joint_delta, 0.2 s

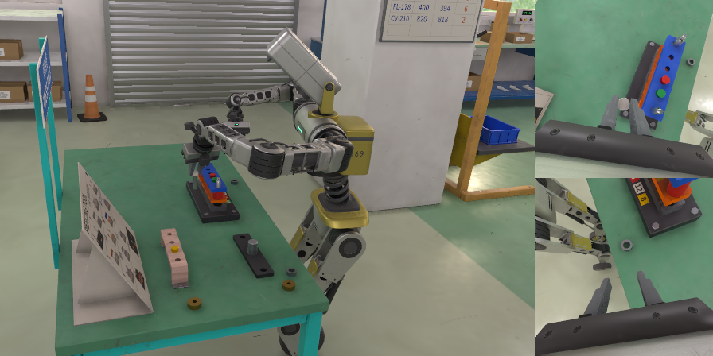R joints 85 100 -91 118 -65 78 -79, 292 -353 104, -2 46 -89, 100 5 0, 46. L joints 101 38 -94 103 -79 61 -5, 468 42 185, 17 -46 -87, -94 -35 0, 20. Torso joints 412. Base. Camera 505 1631 861, -16 -90 -40, -99 15 6

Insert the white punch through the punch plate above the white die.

R500500500500500500499500 L520415506510473493609480 B500500500
